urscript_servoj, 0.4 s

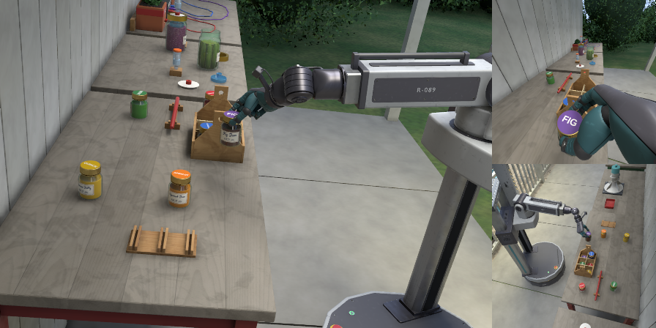R joints 20 84 17 -49 -58 126, 594 -329 985, 58 -27 -77, -42 -91 -1, 41, tips 15 16 122, 24 72 123, 6 71 123, -8 29 68, -16 30 59. Torso joints 683. Base. Camera 1191 860 1523, -43 -78 -45, -90 42 12
servoj([0.3511, 1.4634, 0.017, -0.8491, -1.0183, 2.1953])
rq_move(142)
set_thumb([0.015, 0.016, 0.122])
set_index([0.024, 0.072, 0.123])
set_middle([0.006, 0.071, 0.123])
set_ring([-0.008, 0.029, 0.068])
set_little([-0.016, 0.030, 0.059])
set_torso([0.683])
set_base([0.000, 0.000, 0.0000])

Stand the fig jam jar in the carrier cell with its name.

servoj([0.5537, 1.5985, 0.010, -0.4813, -0.7990, 1.5829])
rq_move(183)
set_thumb([0.018, 0.039, 0.117])
set_index([0.022, 0.059, 0.121])
set_middle([0.006, 0.061, 0.120])
set_ring([-0.008, 0.028, 0.063])
set_little([-0.017, 0.031, 0.057])
set_base([0.000, 0.000, -0.0001])
